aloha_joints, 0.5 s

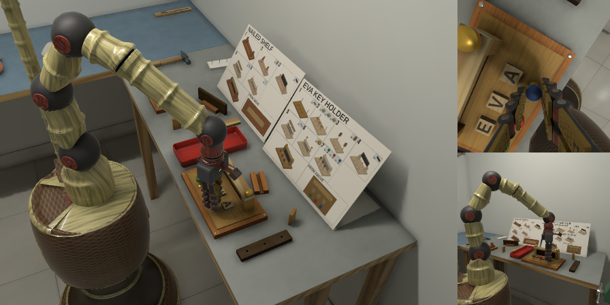R joints 42 -8 30 105 0 52 -164, 364 -299 71, 0 0 -100, -85 -52 0, 23. Torso joints 97. Base. Camera 44 -1112 1073, 30 67 -68, 91 -42 0
[0.736, -0.133, 0.526, 1.837, 0.006, 0.910, -2.857, 0.17, 0.097, 0.000, 0.000, 0.000]

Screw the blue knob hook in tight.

[0.736, -0.133, 0.525, 1.839, 0.006, 0.906, -1.995, 0.00, 0.097, 0.000, 0.000, 0.000]
